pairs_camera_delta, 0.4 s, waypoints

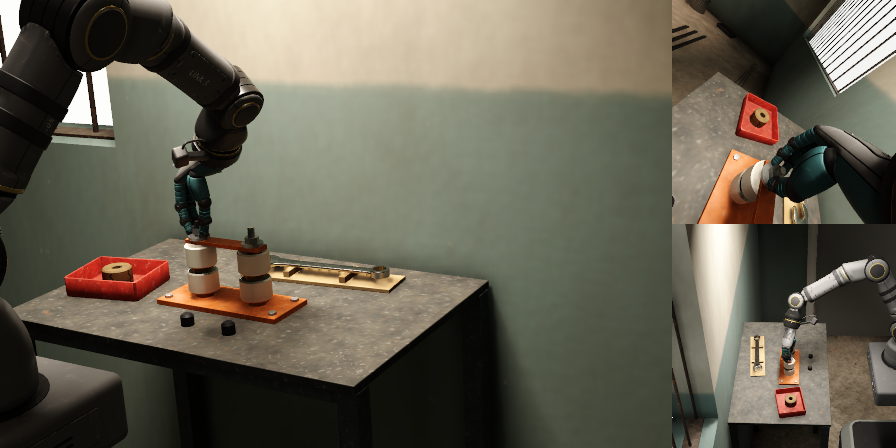R -190 3 1482, 7 96 28, -58 -19 79, 10, tips 11 27 104, 21 50 105, 5 49 105. Base. Camera 1319, -6 -96 -28

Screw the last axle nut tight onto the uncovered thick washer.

position x=+0 y=+0 z=+0 rotation rx=+3.4 ry=+46.1 rz=+13.3 grip=-10 thumb thumb_x=+4 thumb_y=+15 thumb_z=-5 index index_x=-2 index_y=-7 index_z=-3 middle middle_x=+0 middle_y=-3 middle_z=-1 | base forward=+0 left=+0 turn_left=+0.0
